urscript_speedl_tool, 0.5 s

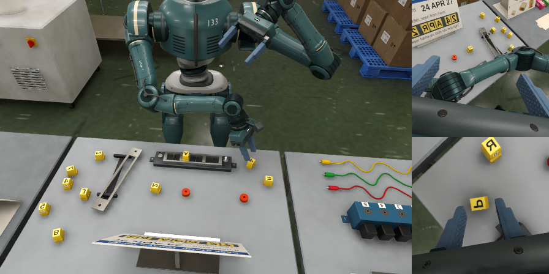R 177 746 662, 36 90 -23, -54 0 -84, 42. L 97 393 761, -66 58 -48, -62 -5 78, 110. Base. Camera 822, 1 71 71, 100 -2 0

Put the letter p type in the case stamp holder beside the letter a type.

speedl(in_tool([0.002, -0.009, 0.027, -0.02, 0.04, 0.06]), a=5) # right
rq_move(158) # right
speedl(in_tool([0.000, 0.000, 0.000, 0.00, 0.00, 0.00]), a=5) # left
rq_move(0) # left
set_base([0.000, 0.000, 0.000])
